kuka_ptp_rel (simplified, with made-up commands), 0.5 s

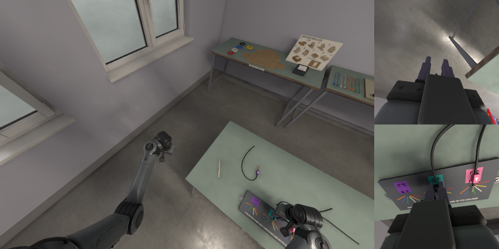R joints 5 -3 42 94 -48 -98 26, 383 -426 45, 0 0 -100, -34 -94 0, 12. L joints 13 -2 11 84 -35 -98 26, 499 252 68, 0 0 -100, 1 -100 0, 30. Torso joints 543. Base. Camera 229 24 867, 55 19 -81, 33 -94 0

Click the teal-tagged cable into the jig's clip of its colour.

R: PTP_REL {A1 -0.97, A2 1.35, A3 -2.04, A4 -1.02, A5 0.56, A6 1.36, A7 1.47}
R: GRIP(0.0)
